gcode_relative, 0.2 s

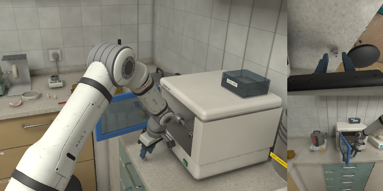R 499 412 40, -14 29 -95, -90 -43 0, 36. Camera 158 -418 703, 33 85 -41, 93 -36 1

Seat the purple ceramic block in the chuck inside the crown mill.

G91 G1 X-2.7 Y2.6 Z-14.0
